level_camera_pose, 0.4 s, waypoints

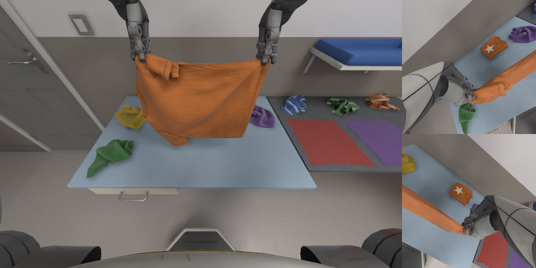R 178 141 408, 0 94 -33, 0 33 94, 0, tips 18 46 134, 26 56 136, 5 54 135, -11 51 131. L -160 132 407, -1 94 -33, 0 -33 -94, 0, tips 17 -43 135, 27 -55 136, 4 -53 135, -11 -51 132. Base. Head 0 48. Camera 1340, 0 75 67, 100 0 0
R544535352500594467500533594000t500500500i500500500m500500500r500500500 L460533352499594467500467406000t500500500i500500500m500500500r500500500 B500500500 E500500

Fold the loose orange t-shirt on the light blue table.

R545533350500594466500534594000t506539478i492474486m500488493 L460530350499594465500465406000t506458476i491525487m501511494r500499500
